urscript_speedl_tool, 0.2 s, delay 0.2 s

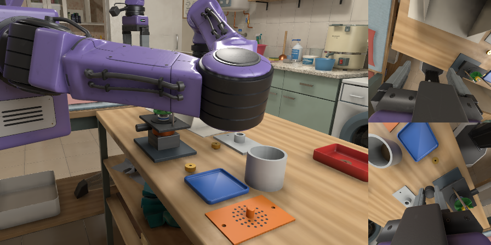R 53 177 675, 0 100 0, -100 0 -9, 25. L -170 70 1006, 0 100 0, 68 0 -74, 94. Base. Camera 328, 1 31 95, 100 -2 0

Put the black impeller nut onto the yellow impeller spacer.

speedl(in_tool([-0.178, 0.116, -0.123, 0.00, 0.00, -0.73]), a=5) # right
rq_move(255) # right
speedl(in_tool([0.000, 0.000, 0.000, 0.00, 0.00, 0.00]), a=5) # left
rq_move(0) # left
set_base([0.000, 0.000, 0.00])
